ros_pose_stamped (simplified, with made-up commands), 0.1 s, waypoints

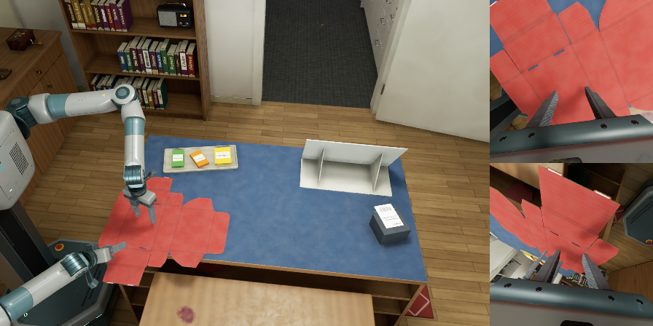R 526 -149 66, 16 74 -66, -94 -9 -33, 56. L 593 19 46, 0 0 -100, 94 -34 0, 69. Base. Camera 1116 -955 1429, -7 69 -72, 99 11 1
right_pose: {position: {x: 0.5260, y: -0.1494, z: 0.0662}, orientation: {x: -0.716, y: 0.562, z: 0.180, w: 0.373}}
right_gripper: {position: 0.0560}
left_pose: {position: {x: 0.5933, y: 0.0188, z: 0.0459}, orientation: {x: 0.819, y: 0.574, z: -0.003, w: 0.001}}
left_gripper: {position: 0.0689}
base: {forward: 0.0000, left: 0.0000, turn_left: 0.000}

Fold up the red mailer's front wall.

right_pose: {position: {x: 0.4861, y: -0.1284, z: 0.0578}, orientation: {x: -0.690, y: 0.504, z: 0.226, w: 0.468}}
left_pose: {position: {x: 0.5975, y: 0.0252, z: 0.0211}, orientation: {x: 0.819, y: 0.574, z: 0.000, w: 0.000}}
base: {forward: 0.0000, left: 0.0003, turn_left: 0.000}
